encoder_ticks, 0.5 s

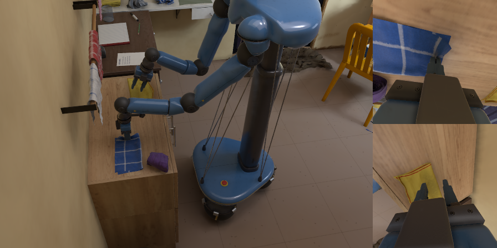R joints -12 13 112 -5 -101 -75, 564 -130 914, 42 0 -91, 90 -9 42, 40. L joints -7 37 60 0 -97 6, 645 149 819, 0 -1 -100, 0 -100 1, 2. Torso joints 641. Base. Camera 578 1391 2124, -13 -70 -71, -98 18 1
1906,2200,3326,1987,895,1200,40,1973,2473,2729,2052,942,2121,2,641,0,0,2048

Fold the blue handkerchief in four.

1906,2200,3326,1987,895,1200,40,1969,2473,2728,2044,945,2124,18,641,0,0,2048
